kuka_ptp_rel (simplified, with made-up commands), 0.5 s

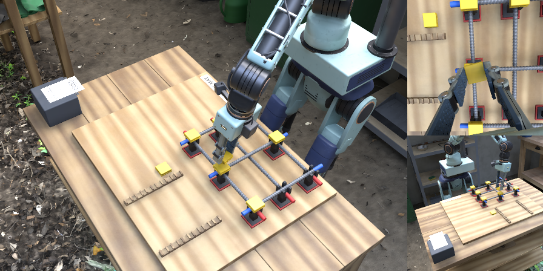R joints -34 37 -14 92 -4 54 103, 535 160 989, 5 -20 -98, -98 -20 0, 33. Torso joints 406. Base. Camera 1027 765 1893, -39 -55 -73, -82 57 0

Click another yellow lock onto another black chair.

PTP_REL {A1 -11.50, A2 0.22, A3 -0.57, A4 -2.30, A5 2.64, A6 6.05, A7 18.83}
GRIP(0.0)
